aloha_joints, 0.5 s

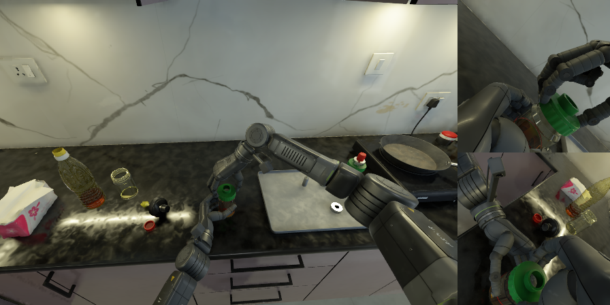R joints 67 22 -67 76 95 -75 -54, 482 -20 118, -1 -1 -100, -16 99 -1, 52, tips 14 14 124, 23 82 125, 7 81 125, -10 43 56, -22 42 51. L joints -2 1 -28 96 -49 -13 135, 481 -20 63, 57 -81 -12, -82 -57 0, 51, tips 16 -14 124, 20 -80 125, 4 -80 125, -12 -82 121, -28 -78 109. Torso joints 382. Base. Head -3 40. Camera 77 -5 624, 76 -4 -64, -5 -100 0
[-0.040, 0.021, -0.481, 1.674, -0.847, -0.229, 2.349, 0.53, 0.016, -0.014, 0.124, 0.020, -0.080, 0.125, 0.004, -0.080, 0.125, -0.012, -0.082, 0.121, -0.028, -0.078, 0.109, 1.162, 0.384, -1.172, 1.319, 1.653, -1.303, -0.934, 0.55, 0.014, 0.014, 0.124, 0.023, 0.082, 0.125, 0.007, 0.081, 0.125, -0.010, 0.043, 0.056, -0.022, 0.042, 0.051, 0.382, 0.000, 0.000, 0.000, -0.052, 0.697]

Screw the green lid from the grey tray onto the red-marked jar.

[-0.034, 0.036, -0.495, 1.681, -0.827, -0.251, 2.346, 0.38, 0.018, -0.056, 0.111, 0.020, -0.055, 0.120, 0.005, -0.066, 0.122, -0.013, -0.077, 0.121, -0.027, -0.075, 0.109, 1.079, 0.517, -1.223, 1.770, 0.911, -1.143, 0.455, 0.39, 0.019, 0.057, 0.110, 0.021, 0.059, 0.121, 0.006, 0.058, 0.119, -0.010, 0.043, 0.056, -0.022, 0.042, 0.051, 0.382, 0.000, 0.000, 0.000, -0.050, 0.695]
